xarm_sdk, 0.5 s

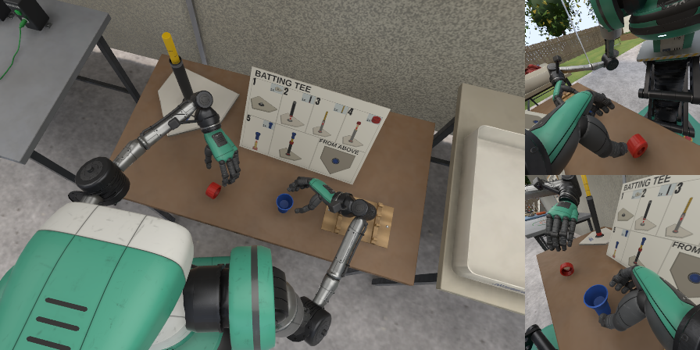R 346 -336 81, -15 70 -70, 98 21 1, 56, tips 15 11 125, 21 82 125, 4 82 125, -13 83 122, -28 85 110. L 419 -99 143, -40 15 -90, 73 65 -22, 70, tips 15 -4 125, 21 -89 126, 4 -90 126, -13 -90 122, -27 -90 109. Base. Camera 84 -221 1057, 33 -1 -94, -4 -100 0
right.set_servo_cartesian([346.0, -336.5, 81.4, 179.5, -45.7, 102.6])
right.set_gripper_position(495)
right.move_thumb(15.3, 11.1, 124.7)
right.move_index(21.5, 82.0, 125.3)
right.move_middle(4.0, 82.0, 125.2)
right.move_ring(-12.5, 82.6, 121.6)
right.move_little(-27.6, 85.0, 109.6)
left.set_servo_cartesian([419.2, -99.1, 143.1, -166.5, -22.0, 126.5])
left.set_gripper_position(620)
left.move_thumb(14.9, -4.5, 124.5)
left.move_index(21.3, -89.4, 125.5)
left.move_middle(4.0, -89.5, 125.6)
left.move_ring(-12.5, -89.8, 121.7)
left.move_little(-27.4, -89.9, 109.0)
base.move(0.0, 0.0, 0.0)

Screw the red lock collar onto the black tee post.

right.set_servo_cartesian([345.7, -336.6, 81.6, 179.5, -45.7, 102.5])
right.set_gripper_position(492)
right.move_index(21.5, 82.2, 125.3)
right.move_middle(4.0, 81.7, 125.2)
right.move_ring(-12.5, 82.7, 121.6)
left.set_servo_cartesian([413.3, -85.3, 119.3, -166.0, -9.5, 94.7])
left.move_thumb(15.0, -4.5, 124.5)
left.move_index(21.3, -89.6, 125.5)
left.move_middle(4.0, -89.7, 125.6)
left.move_ring(-12.5, -90.0, 121.7)
left.move_little(-27.6, -91.3, 108.5)
base.move(0.0, -0.1, 0.0)
